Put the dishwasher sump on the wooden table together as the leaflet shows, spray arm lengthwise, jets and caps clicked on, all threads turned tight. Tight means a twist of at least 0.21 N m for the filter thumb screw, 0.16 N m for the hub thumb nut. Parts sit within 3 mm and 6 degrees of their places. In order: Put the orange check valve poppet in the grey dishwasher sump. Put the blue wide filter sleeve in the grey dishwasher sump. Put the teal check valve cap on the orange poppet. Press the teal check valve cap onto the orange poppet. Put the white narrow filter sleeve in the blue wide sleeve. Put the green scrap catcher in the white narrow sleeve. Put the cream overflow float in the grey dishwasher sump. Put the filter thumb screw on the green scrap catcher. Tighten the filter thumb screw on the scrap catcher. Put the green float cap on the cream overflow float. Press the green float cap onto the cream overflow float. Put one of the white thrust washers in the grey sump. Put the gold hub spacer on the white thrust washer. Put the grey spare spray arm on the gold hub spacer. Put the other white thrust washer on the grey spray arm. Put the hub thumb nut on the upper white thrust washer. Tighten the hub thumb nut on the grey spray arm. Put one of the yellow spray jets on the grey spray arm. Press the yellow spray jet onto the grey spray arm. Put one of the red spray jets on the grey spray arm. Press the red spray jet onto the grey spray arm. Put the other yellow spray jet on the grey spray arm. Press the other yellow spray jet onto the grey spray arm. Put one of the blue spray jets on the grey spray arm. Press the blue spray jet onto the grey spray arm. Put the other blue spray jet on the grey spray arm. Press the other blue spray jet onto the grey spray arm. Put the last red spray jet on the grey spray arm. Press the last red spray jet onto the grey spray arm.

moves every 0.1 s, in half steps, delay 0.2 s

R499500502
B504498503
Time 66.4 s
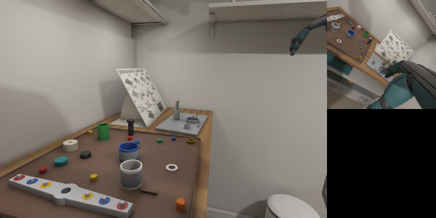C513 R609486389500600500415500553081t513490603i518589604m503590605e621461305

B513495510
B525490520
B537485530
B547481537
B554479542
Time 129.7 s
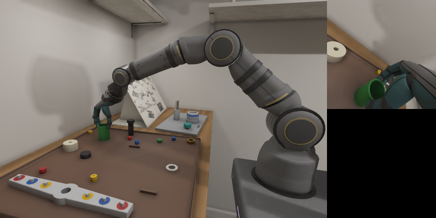C513 R444555412500600500415500553039t513511604i520563605m506563605e538487374

Rt501511499i499494500m500494499
Ri499493499m500493498
hold
hold
R501500502
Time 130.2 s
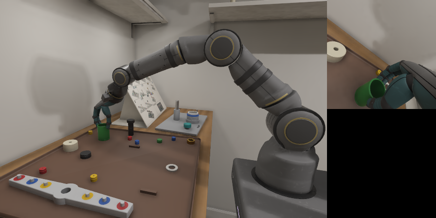C513 R444555412500600500415500553037t513513605i520562605m506562605e538487374

hold
hold
R501492502
R501484502
R500472500
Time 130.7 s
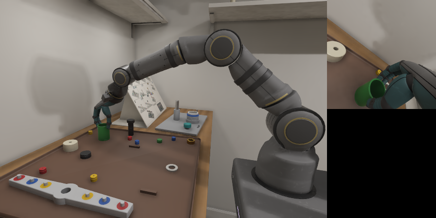C513 R444555412500600500415500553037t513513605i520562605m506562605e538487374

R501464502
R513450513
R526436526
R546422544500498500500
R561418556
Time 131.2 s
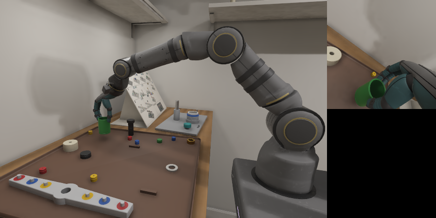C513 R446545414500600500415500553037t513513605i520562605m506562605e541484375

R577428570500496500500
R584444575
R595466580
R599480579499498498500
R605490578
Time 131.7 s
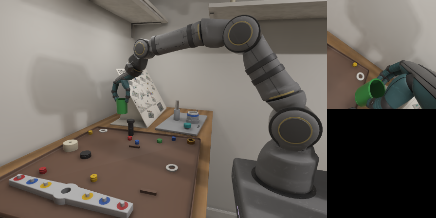C513 R463531430500600500414500551037t513513605i520562605m506562605e554477378

R609494576
R611498572
R612500569
R613500564
R615502560
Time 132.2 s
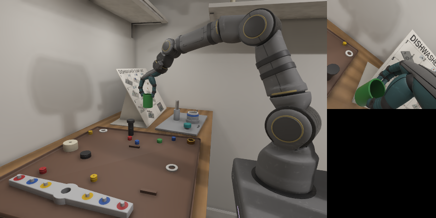C513 R488529447500600500414500551037t513513605i520562605m506562605e565473380

R618504556
R619506555
R621508549500502500500
R620512545
R614518539500504500500
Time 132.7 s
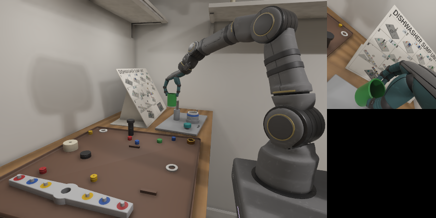C513 R515530460500600500414500551037t513513605i520562605m506562605e573471380

R604524534499504498500
R576532523
R546536514
R518526505
hold
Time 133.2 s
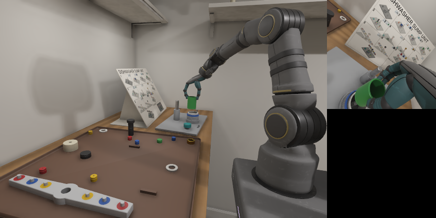C513 R536537468500600500415500553037t513513605i520562605m506562605e577472382

R500502500
hold
hold
R500502500504500507500
R500506500508500514500t500512498m500495499
R503508498508502514500
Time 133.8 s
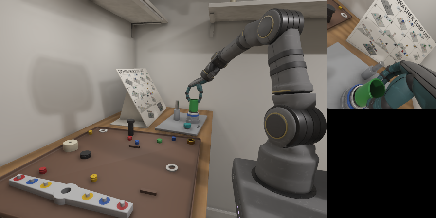C513 R537538468499600500415499553037t513513605i520562605m506562605e577472382

R503508498506500510500
R505506497503500505500
R505504497
R502504496
R501504497498500497500
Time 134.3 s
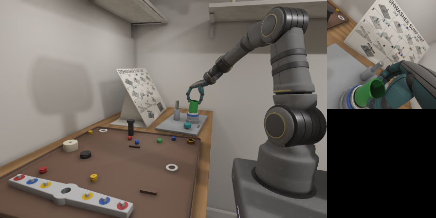C513 R538540467492600505416491553037t512513604i520562605m506563605e579471381

R497506502495500492500
R492510505493500488500
R490520506491500489500
R492530505495500492500
R495536503497500495500
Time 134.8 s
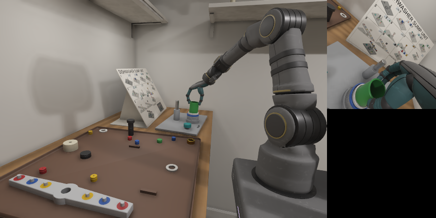C513 R537542467498600501415498553037t512513604i520562605m506563605e578472383

R496536500t502512498
R498532501
R500526500
R500518500
R497512499
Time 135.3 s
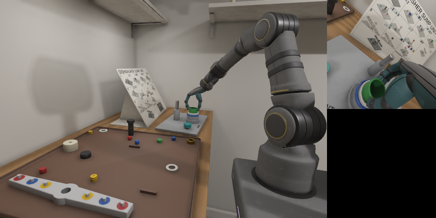C513 R537550468500600499415500553037t513513604i520563605m506563605e577473386

R497506499
hold
hold
Rt500506500i500497500m500497500
R500504500t499500500i500500501m500500501
R500502500t500499500i500501500m500501500
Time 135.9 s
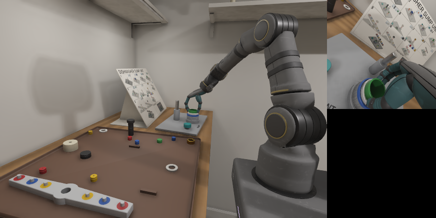C513 R537551468500600500415500553037t513512604i520563605m506562605e577473387

R500498500t500499500i500502500m500502500
R497482499t500499500i500503500m500503500
R491464494t500498500i500503500m500503500
R473456472500496500500t500493500i500509500m500509500
R452460445500492500500t500490500i500512500m500512500
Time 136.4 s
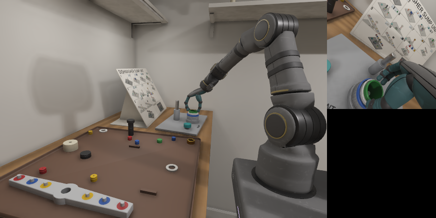C513 R536548467500600499415500553043t513510605i520566606m506565605e577473385

R431472423500490500500t500493500
R419480412500488500500
R410488410500486500500
R408490409499484498500
R405494413499484498500
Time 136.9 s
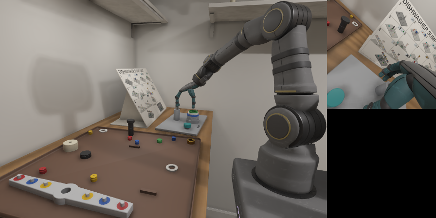C513 R521542451500600500411500546064t513501605i520578606m506577605e577469374

R404494414500484500500
R401496418498484501500
R400496419498486501500
R399498422500486500500
R396498424501488502500
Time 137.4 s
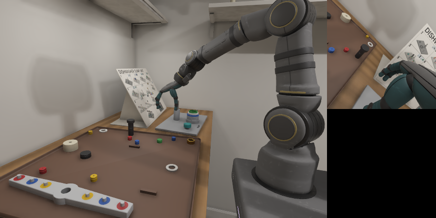C513 R499541431501600499406501535064t513501605i520578606m506577605e575469370

R395500427500488500500
R392502429498490501500
R391506431500490500500
R390512434501492502500
R390516437501494502500e437528523
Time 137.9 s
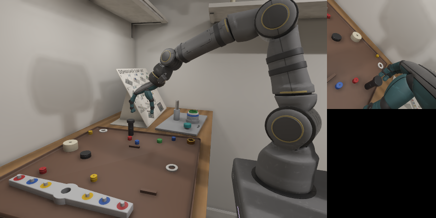C513 R475541413501600500404501526064t513501605i520578606m506577605e566471373

R387520441e427534520
R387522444
R386524446
R385526449
R386528453501502502500
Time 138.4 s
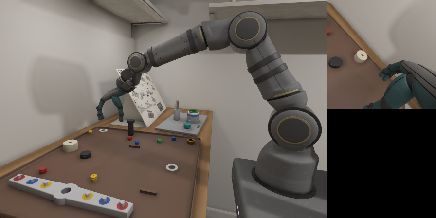C513 R449545399501600500403501524064t513501605i520578606m506577605e549479376

R392530456501504502500
R404534463
R430536475
R459536488498502501500
R483524496
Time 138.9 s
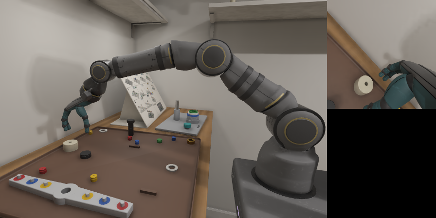C513 R426553389501600500403501525064t513501605i520578606m506577605e529498373

R496512500
R498502501501500502500
hold
hold
R501512502t500503500i500499499m500497500
